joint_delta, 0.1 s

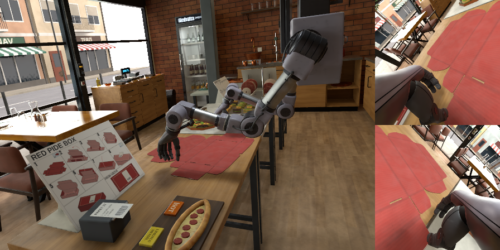R joints 5 9 112 8 -90 -2, 461 -316 865, -17 -7 -98, 98 8 -17, 45, tips 15 17 124, 23 77 125, 5 77 126, -13 77 122, -34 78 109. L joints 31 -6 79 7 -85 -34, 602 195 865, -11 14 -98, -81 57 17, 45, tips 15 -17 124, 23 -77 125, 5 -77 126, -13 -77 122, -34 -78 109. Torso joints 472. Base. Camera 145 1269 1339, 32 -91 -27, -95 -30 -11

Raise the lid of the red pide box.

R501495499495499498501t500500500i500501500m500500500r500500500l500500500 L499503502503499499501t500500500i500499500m500500500r500500500l500500500 B500500500
